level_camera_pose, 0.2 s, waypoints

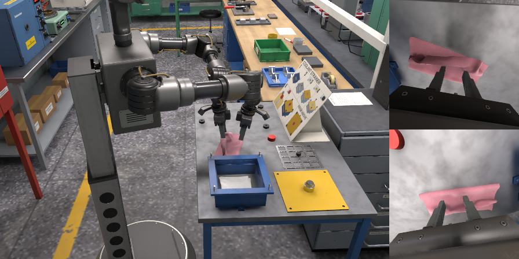R 199 890 1336, -17 99 2, -18 -1 -98, 43. L 115 889 1355, 16 99 -2, 17 0 99, 41. Base. Camera 1814, -1 54 84, 100 3 0
R550722584483599502482499402043 L529722589516599498517500599041 B500500500

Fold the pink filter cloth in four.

R548723580486599505457499410043 L533723591513599494542500591044
